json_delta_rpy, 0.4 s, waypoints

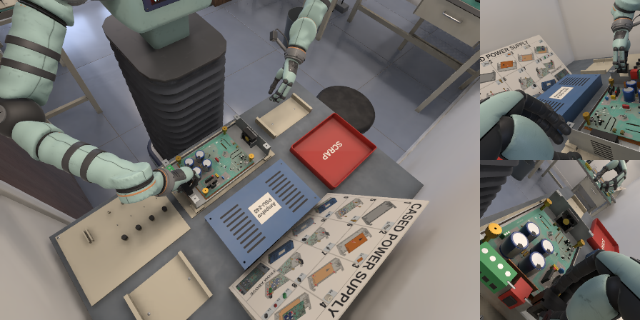R 437 -253 79, 6 2 -100, 4 100 2, 15, tips 13 24 104, 18 50 106, 3 52 105. L 381 126 152, -13 -49 -86, -83 53 -18, 20, tips 13 -23 104, 18 -56 105, 4 -55 106. Base. Camera 699 -352 731, -31 37 -88, 65 75 8

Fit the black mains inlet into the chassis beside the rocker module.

{"right": {"position": {"x": 3.1, "y": 0.0, "z": -4.3}, "rotation": {"roll": -0.1, "pitch": 3.5, "yaw": 0.0}, "grip": 0.01, "thumb": {"thumb_x": 2.0, "thumb_y": 15.1, "thumb_z": -5.0}, "index": {"index_x": -0.5, "index_y": -10.9, "index_z": -3.8}, "middle": {"middle_x": 0.1, "middle_y": -3.6, "middle_z": -1.4}}, "left": {"position": {"x": 0.3, "y": 0.0, "z": -0.1}, "thumb": {"thumb_x": -0.3, "thumb_y": 0.4, "thumb_z": 0.2}, "index": {"index_x": 0.0, "index_y": -0.1, "index_z": 0.0}, "middle": {"middle_x": 0.1, "middle_y": -0.4, "middle_z": 0.0}}, "base": {"forward": -0.1, "left": 0.0, "turn_left": 0.0}}
